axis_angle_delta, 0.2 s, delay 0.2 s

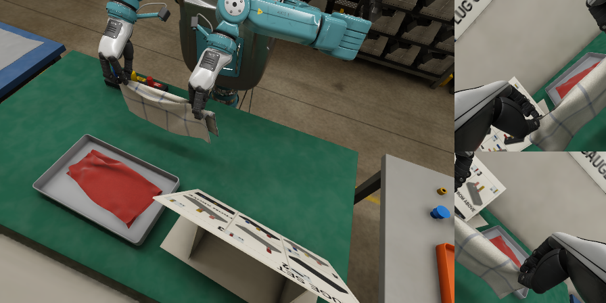R 582 -98 254, 13 0 -99, 99 0 13, 1, tips 16 30 124, 21 45 124, 4 48 124. L 581 119 254, 13 0 -99, -99 0 -13, 7, tips 15 -38 123, 21 -52 125, 4 -69 124. Base. Camera 949 288 686, -53 -12 -84, -36 93 9

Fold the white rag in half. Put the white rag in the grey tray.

right position: 0.4 -0.1 0.4; rotation: -0.17 -0.98 -0.05 0.9; gripper: 0.0; thumb: 0.0 0.9 -0.3; index: -0.1 -0.5 -0.2; middle: 0.0 -0.2 -0.1
left position: 0.4 0.0 0.3; rotation: 0.08 -0.99 -0.13 1.1; gripper: 0.0; thumb: 0.1 -0.6 -0.2; index: 0.0 0.6 -0.2; middle: 0.0 0.0 0.0
